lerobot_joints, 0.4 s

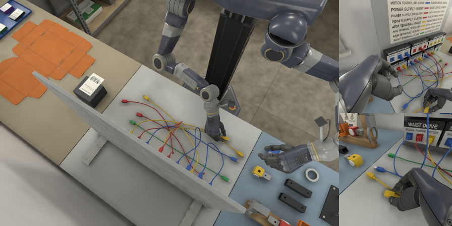R joints -1 25 -74 89 -5 -53 89, 361 216 16, -8 59 -80, 99 14 1, 3, tips 15 33 125, 16 59 126, 7 44 71, -10 40 63, -21 39 57. L joints 95 77 -75 89 126 -72 -16, 424 357 270, -3 -62 -79, -95 26 -17, 12, tips 15 -28 124, 16 -66 126, 7 -44 74, -10 -40 66, -21 -39 60. Torso joints 530. Base. Camera 739 180 1056, -31 -23 -92, -54 84 -3
{"right_j1.pos": -1.4, "right_j2.pos": 24.7, "right_j3.pos": -73.7, "right_j4.pos": 88.7, "right_j5.pos": -5.0, "right_j6.pos": -52.5, "right_j7.pos": 89.2, "right_grip.pos": 3, "right_thumb_x.pos": 15.0, "right_thumb_y.pos": 33.4, "right_thumb_z.pos": 124.7, "right_index_x.pos": 15.8, "right_index_y.pos": 58.6, "right_index_z.pos": 126.1, "right_middle_x.pos": 6.6, "right_middle_y.pos": 44.0, "right_middle_z.pos": 71.5, "right_ring_x.pos": -9.7, "right_ring_y.pos": 39.8, "right_ring_z.pos": 63.3, "right_little_x.pos": -20.8, "right_little_y.pos": 38.8, "right_little_z.pos": 57.1, "left_j1.pos": 95.0, "left_j2.pos": 77.1, "left_j3.pos": -75.4, "left_j4.pos": 89.5, "left_j5.pos": 126.3, "left_j6.pos": -72.3, "left_j7.pos": -16.2, "left_grip.pos": 12, "left_thumb_x.pos": 15.0, "left_thumb_y.pos": -28.1, "left_thumb_z.pos": 124.4, "left_index_x.pos": 15.5, "left_index_y.pos": -65.7, "left_index_z.pos": 125.6, "left_middle_x.pos": 6.7, "left_middle_y.pos": -44.0, "left_middle_z.pos": 74.1, "left_ring_x.pos": -10.3, "left_ring_y.pos": -40.0, "left_ring_z.pos": 66.0, "left_little_x.pos": -21.2, "left_little_y.pos": -39.0, "left_little_z.pos": 59.8, "t1.pos": 529.9, "forward.pos": 0.0, "left.pos": 0.0, "turn_left.pos": 0.0}

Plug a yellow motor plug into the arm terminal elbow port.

{"right_j1.pos": -1.5, "right_j2.pos": 26.8, "right_j3.pos": -74.0, "right_j4.pos": 91.3, "right_j5.pos": -3.0, "right_j6.pos": -55.8, "right_j7.pos": 89.4, "right_grip.pos": 0, "right_thumb_x.pos": 17.0, "right_thumb_y.pos": 52.7, "right_thumb_z.pos": 118.6, "right_index_x.pos": 19.1, "right_index_y.pos": 39.1, "right_index_z.pos": 118.6, "right_middle_x.pos": 6.6, "right_middle_y.pos": 44.1, "right_middle_z.pos": 67.1, "right_ring_x.pos": -9.6, "right_ring_y.pos": 39.8, "right_ring_z.pos": 59.1, "right_little_x.pos": -20.6, "right_little_y.pos": 39.3, "right_little_z.pos": 53.8, "left_j1.pos": 95.0, "left_j2.pos": 77.1, "left_j3.pos": -75.4, "left_j4.pos": 89.5, "left_j5.pos": 126.3, "left_j6.pos": -72.3, "left_j7.pos": -16.2, "left_grip.pos": 13, "left_thumb_x.pos": 14.3, "left_thumb_y.pos": -28.0, "left_thumb_z.pos": 124.4, "left_index_x.pos": 15.4, "left_index_y.pos": -65.6, "left_index_z.pos": 125.6, "left_middle_x.pos": 6.7, "left_middle_y.pos": -44.1, "left_middle_z.pos": 74.3, "left_ring_x.pos": -10.4, "left_ring_y.pos": -40.0, "left_ring_z.pos": 65.9, "left_little_x.pos": -21.5, "left_little_y.pos": -38.9, "left_little_z.pos": 59.9, "t1.pos": 529.8, "forward.pos": 0.2, "left.pos": -0.1, "turn_left.pos": 0.0}
